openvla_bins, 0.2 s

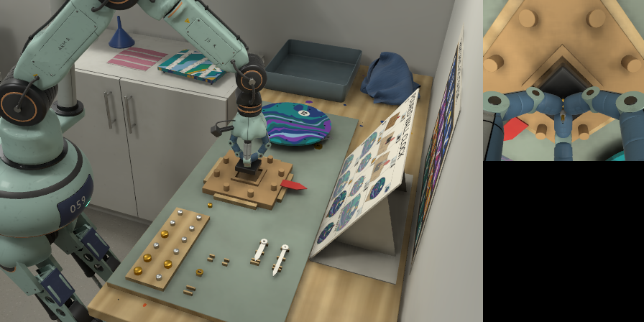R 18 1 1311, -1 82 58, 10 -57 81, 3, tips 0 -10 132, 8 4 132, -8 5 132. Base. Camera 836, 2 -82 -58

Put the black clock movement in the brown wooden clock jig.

130 129 129 128 130 129 0 128 128 128 128 128 128 128 128 128 128 128 128
